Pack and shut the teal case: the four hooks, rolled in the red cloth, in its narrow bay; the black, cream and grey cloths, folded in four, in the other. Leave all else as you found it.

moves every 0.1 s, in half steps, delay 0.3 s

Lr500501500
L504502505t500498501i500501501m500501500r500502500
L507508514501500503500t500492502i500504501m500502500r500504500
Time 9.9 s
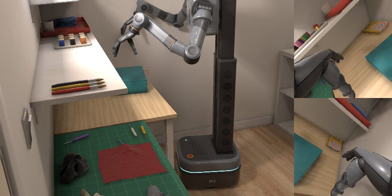C522 R462626873500600501400500498096t517487622i529606624m506607625r482607621e556615915 L461627730500600500600500502096t517513622i529394623m506393625r482393621e556627701

L513512523500500507500t500498501i500501500m500501500
L516516530500498507500t500491503i500505502m500505501r500504500
L518520534500498507500t500499500i500503500m500503500
L522522539500500507500t500501500i500503501m500500499r500503500
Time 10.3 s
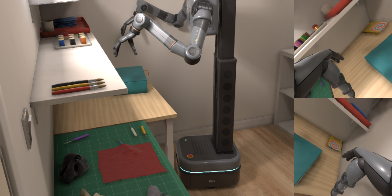C522 R462626873500600501400500498096t517487622i529606624m506607625r482607621e556615915 L462628732498600500600502502096t517509623i529397624m506394625r482396621e557627701

L523524544499498509500t500494501i500506501m500502500r500503500
L524528547499498512500t500498500i500502500
L527530549499498512500t500497499i500503499m500506500r500504500
L531530554499498512500t500500499i500501499
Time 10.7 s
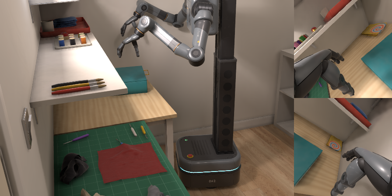C522 R462626873500600501400500498096t517487622i529606624m506607625r482607621e556615915 L466632740492600499600508503092t517507624i528400625m506397624r483400621e563631703

L532532557499498512500t500498500i500503500m500504500r500504500
L530534559501498513500i500501500m500501500r500504500
L531536562501498513500t500489501i500506501m500503500r500504500
L533536563499498512500t500499500i500502500
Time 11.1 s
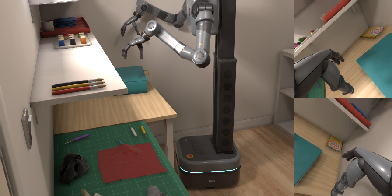C522 R462626873500600501400500498096t517487622i529606624m506607625r482607621e556615915 L472639751483599498598517505083t517502624i528405625m506402624r483404621e570635706

L533536563500498514500t500498499i500504500m500505500r500504500
L533538563500498514500t500500499m500505500
L533538563498498513500t500498499i500503499m500505500r500504500e528512523
L533536563500498514500t500496500i500503500m500505500r500504500e523510523
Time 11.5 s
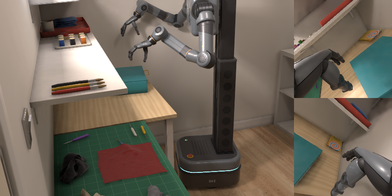C522 R462626873500600501400500498096t517487622i529606624m506607625r482607621e556615915 L478647765473596497596527506074t517497624i528409625m506405624r483408621e578639711

L531538562501498513500t500495500i500504500m500505500r500504500e522510524
L531536562501498513500t500498500i500501500m500501500r500504500
L530534559498498513500t500490500i500506500m500502500r500504500
L530534556498500513500t499498500i500502500m500503500
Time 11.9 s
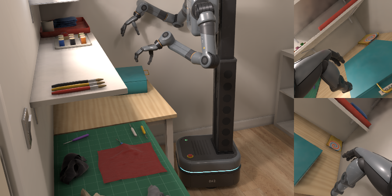C522 R462626873500600501400500498096t517487622i529606624m506607625r482607621e556615915 L485655779463593496592538507066t517494623i527412625m506412624r484413621e584642717

L528532555499500512500t500496500i500505500m500505500r500504500
L526530551501498510500t500498500i500504500m500505500
L524528547501498510500t500496500i500505500m500505500r500504500e499508523
L523526544501498510500t500496500i500504500m500505500r500504500e494506520
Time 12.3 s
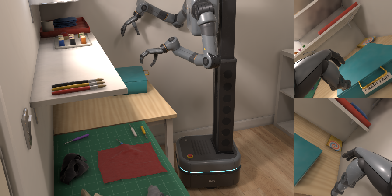C522 R462626873500600501400500498096t517487622i529606624m506607625r482607621e556615915 L492663792453588494588547508056t517488624i527417625m506415625r484417621e588644724

L520524538500500507500t500496500i500505500m500505500r500504500
L518520534500500507500t500496500i500503500m500501500r500505500
L514518529501498506500t501488498i499507499m500503499
L512514525499500504500t500499500i500503500m500503500
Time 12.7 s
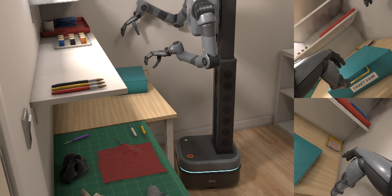C522 R462626873500600501400500498096t517487622i529606624m506607625r482607621e556615915 L497669803447584494584554509047t517484624i526422625m506421625r485422621e588646729

L509508516501500503500t500497500i500503500m500502500
Lt500488498i499508499m500505500
L500502500500500500500t500499500i500501500m500501500
Lt499504500i500497500m500501500
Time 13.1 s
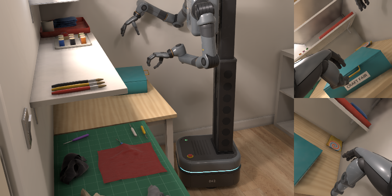C522 R462626873500600501400500498096t517487622i529606624m506607625r482607621e556615915 L500672809443582493581557509036t517478623i526428624m506425624r485426621e587647734

Lt499508501
L498504499
L491512499
L485520497
